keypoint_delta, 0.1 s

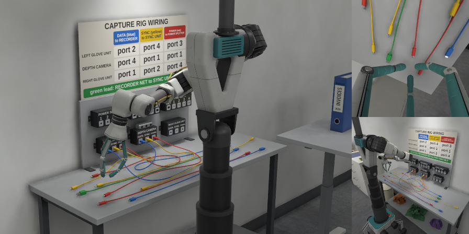R -262 741 1928, -26 97 -4, 57 12 -81, 24, tips 0 -19 199, 16 9 199, -16 9 200. Base. Camera 843, 0 26 97, 100 -1 0

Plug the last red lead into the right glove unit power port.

R500518465495499489504500497t500501500i500500500m500500500 B500500500
